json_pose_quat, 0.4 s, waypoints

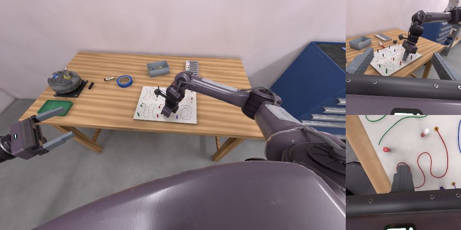R 534 -98 43, 19 22 -96, 77 -64 0, 0. L 422 260 304, 37 -93 -7, -93 -37 1, 110. Camera 123 -19 660, 53 -16 -83, -29 -96 0
{"right": {"position": [0.534, -0.098, 0.043], "rotation": [0.061, -0.895, -0.420, -0.134], "gripper": 0.000}, "left": {"position": [0.422, 0.260, 0.304], "rotation": [0.384, 0.607, -0.408, 0.564], "gripper": 0.110}}

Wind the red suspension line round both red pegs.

{"right": {"position": [0.542, -0.094, 0.043], "rotation": [0.070, -0.894, -0.415, -0.155]}, "left": {"position": [0.422, 0.260, 0.305], "rotation": [0.383, 0.607, -0.408, 0.564]}}
